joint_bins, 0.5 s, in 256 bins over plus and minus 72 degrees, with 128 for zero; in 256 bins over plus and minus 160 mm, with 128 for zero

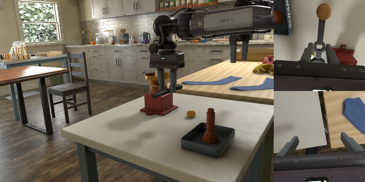R joints -4 -7 -1 106 -31 -104 30, 416 -153 996, 0 0 -100, 0 -100 0, 110. L joints 10 1 -2 82 19 -92 79, 502 245 936, -1 0 -100, 99 11 0, 33. Torso joints 945. Base. Camera 21 873 1127, 69 -68 -24, -71 -70 -6

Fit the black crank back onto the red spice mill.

128 128 128 128 128 128 128 255 155 125 113 114 131 115 139 54 128 128 128 128
